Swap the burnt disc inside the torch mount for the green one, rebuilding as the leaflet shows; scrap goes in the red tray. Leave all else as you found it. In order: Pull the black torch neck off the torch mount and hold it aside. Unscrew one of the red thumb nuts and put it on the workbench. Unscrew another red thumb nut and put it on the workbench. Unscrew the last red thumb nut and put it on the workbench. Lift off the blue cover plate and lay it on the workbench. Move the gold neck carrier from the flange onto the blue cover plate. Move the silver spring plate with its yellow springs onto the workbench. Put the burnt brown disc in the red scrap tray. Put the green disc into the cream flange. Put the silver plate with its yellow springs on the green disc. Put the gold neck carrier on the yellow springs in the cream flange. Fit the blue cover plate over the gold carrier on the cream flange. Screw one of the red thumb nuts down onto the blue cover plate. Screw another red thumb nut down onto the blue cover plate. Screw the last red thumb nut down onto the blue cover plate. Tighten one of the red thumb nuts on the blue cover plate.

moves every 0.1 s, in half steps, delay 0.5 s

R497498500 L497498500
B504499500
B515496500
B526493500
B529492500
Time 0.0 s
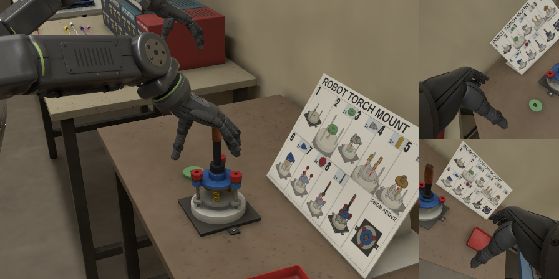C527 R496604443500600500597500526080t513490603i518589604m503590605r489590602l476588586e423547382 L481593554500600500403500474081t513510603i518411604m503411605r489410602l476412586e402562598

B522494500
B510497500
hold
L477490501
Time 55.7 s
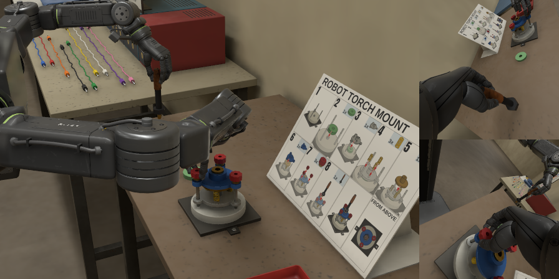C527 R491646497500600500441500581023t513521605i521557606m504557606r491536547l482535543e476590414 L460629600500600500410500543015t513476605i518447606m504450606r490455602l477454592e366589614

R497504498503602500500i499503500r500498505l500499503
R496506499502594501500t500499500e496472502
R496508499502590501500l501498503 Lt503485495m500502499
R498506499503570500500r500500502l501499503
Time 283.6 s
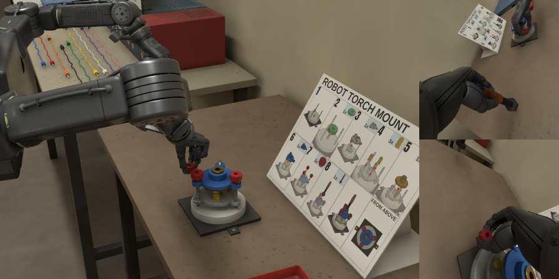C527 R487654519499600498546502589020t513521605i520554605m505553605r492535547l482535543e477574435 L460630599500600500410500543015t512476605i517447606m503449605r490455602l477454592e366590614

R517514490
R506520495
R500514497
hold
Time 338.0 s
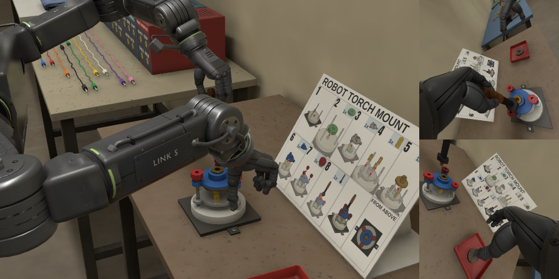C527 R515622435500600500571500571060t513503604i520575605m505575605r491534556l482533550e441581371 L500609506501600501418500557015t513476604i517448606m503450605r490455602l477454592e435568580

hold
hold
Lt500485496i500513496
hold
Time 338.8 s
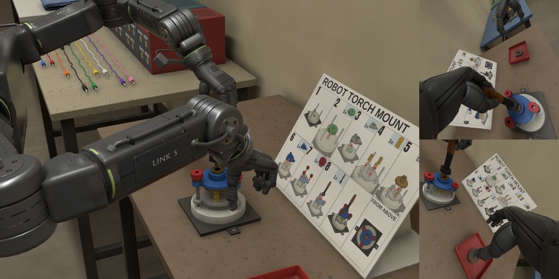C527 R515622435500600500571500571060t513503604i520575605m505575605r491534556l482533550e441581371 L502615501502600500418501558015t513476604i517448606m503450605r490455602l477454592e438571576

Lt503485496
hold
hold
L496500502
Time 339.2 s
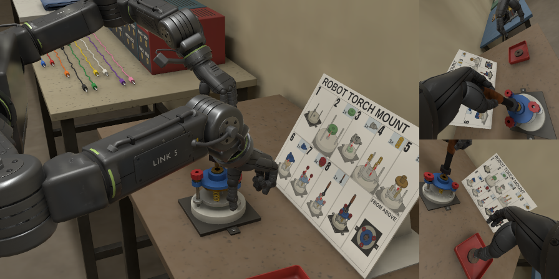C527 R515622435500600500571500571060t513503604i520575605m505575605r491534556l482533550e441581371 L502615502502600500418501558015t511476604i518448606m503450605r490455602l477454592e438571577

L497502500498500499500
L497504500496500499500
L497506500
L497506500
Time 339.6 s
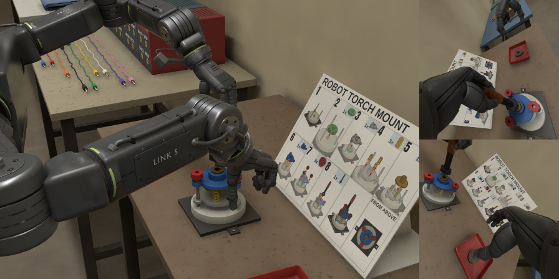C527 R515622435500600500571500571060t513503604i520575605m505575605r491534556l482533550e441580371 L502615502502600500418501558015t512476605i518448606m503450605r490455602l477454592e438571577

L496504502t504485496
L496504502
L496504502
L497504500
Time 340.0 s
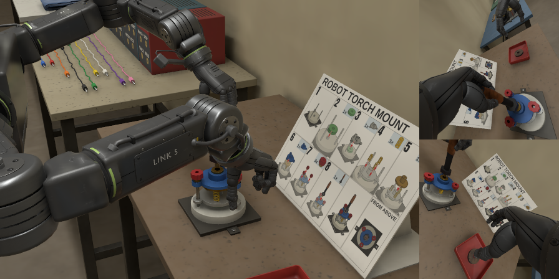C527 R515622435500600500571500571060t513503604i520575605m505575605r491534556l482533550e441580371 L502615502502600500418502558015t512476605i518448606m503450605r490455602l477454592e438571577

L497504500
L497504500
L496508502
L496510502
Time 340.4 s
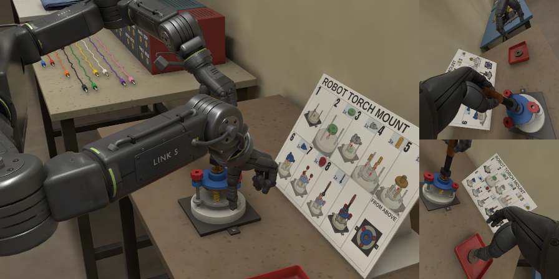C527 R515622435500600500571500571060t513503604i520575605m505575605r491534556l482533550e441580371 L502617502502600499418503558015t513476605i518447606m503450605r490455602l477454592e438572578

L496512502
L497510500
L497510500
L497510500
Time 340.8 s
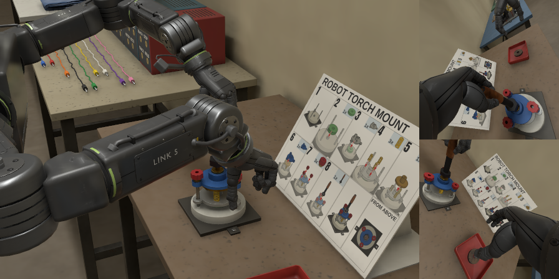C527 R515622435500600500571500571060t513503604i520575605m505575605r491534556l482533550e441580371 L502618502502600499418503558015t513476605i518447606m503450605r490455602l477454592e438573578

L496510502
L496508502
L498508503
L499510502
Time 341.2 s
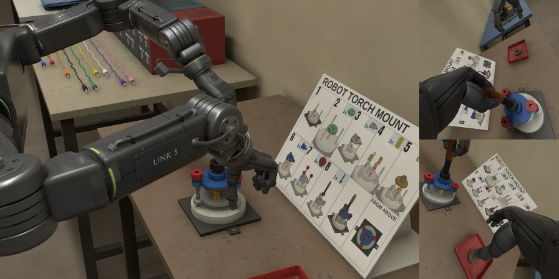C527 R515622435500600500571500571060t513503604i520575605m505575605r491534556l482533550e441580371 L502620502502600499418503557015t513476605i518447606m503450605r490455602l477454592e438574578

L499498502500500500500
L497498500
L497498500
hold
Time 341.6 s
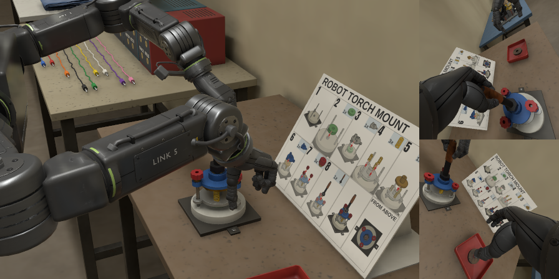C527 R515622435500600500571500571060t513503604i520575605m505575605r491534556l482533550e441580371 L502622502503600498418503557015t513476605i518447606m503450605r490455602l477454592e439575578

hold
hold
hold
L497498500
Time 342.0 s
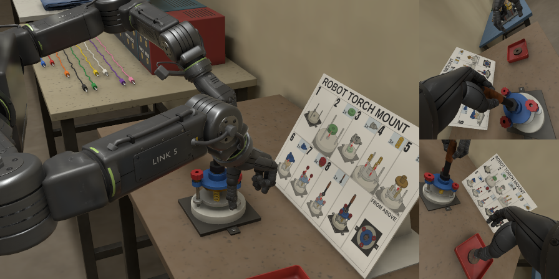C527 R515622435500600500571500571060t513503604i520575605m505575605r491534556l482533550e441580371 L502622502502600499418503557015t513476605i518448606m503450605r490455602l477454592e439575578

L497496500
L497494500t501485495
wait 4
L497496500t501492498i499507498m500501499
L497498500t500500501i500500501m500501500
Lt500501500i500499500m500499500r500499500l500499500
L496496502t500501499i500498499m500498500r500498500l500498500
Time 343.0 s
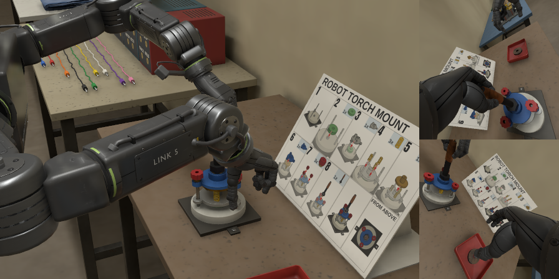C527 R515622435500600500571500571060t513503604i520575605m505575605r491534556l482533550e441580371 L502621502502600498418503557017t513478605i518447607m503450605r490455602l477454592e439575578

L496496502t500501499i500498499m500497500r500497500l500497500
L496492502t500502500i500497500m500497500r500496500l500496500
L497480500t500507500i500491500m500491500r500487500l500488500
L497462500t500511500i500487499m500486500r500483500l500482500
L497442500t500515500i500485499m500483500r500480500l499480500
L496428505t500516500i500484499m500483500r500480500l499481498
L491426516500498500500t500514500i500487500m500486500r500483500l500486497
L485432531502494501500t500507500e479468515
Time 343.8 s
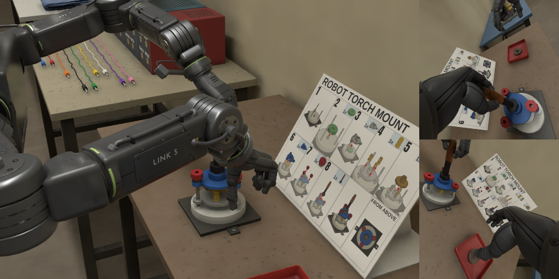C527 R515622435500600500571500571060t513503604i520575605m505575605r491534556l482533550e441580371 L502621502502600499418503557021t512479604i518445606m503447605r490452602l477450592e438575578

L474452563502488501500l501496499e462472539
L464474590502482501500
L457488610500476503500
L454494617500474503500
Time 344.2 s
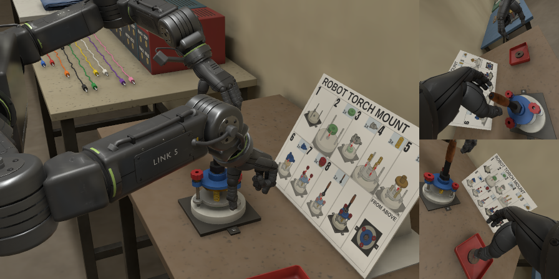C527 R515622435500600500571500571060t513503604i520575605m505575605r491534556l482533550e441580371 L502614502502600498418503557049t512492605i518430605m503431606r489433603l476430592e438571577

L452496619500474503500
L452496616500476503500e421508566
L454496613502476504500e423506558
L459496604502478504500e427508548
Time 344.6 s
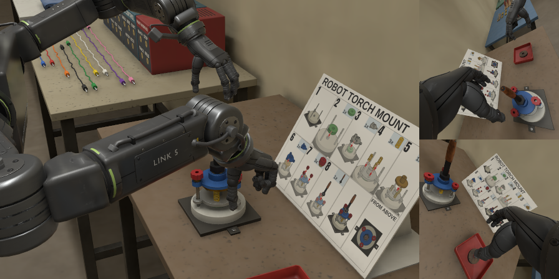C527 R515622435500600500571500571060t513503604i520575605m505575605r491534556l482533550e441580371 L498603511502600499415502552070t512502605i518420606m503420606r489419602l477418589e432566584

L466498584502482501500
L475500561502488501500
L485498534
hold
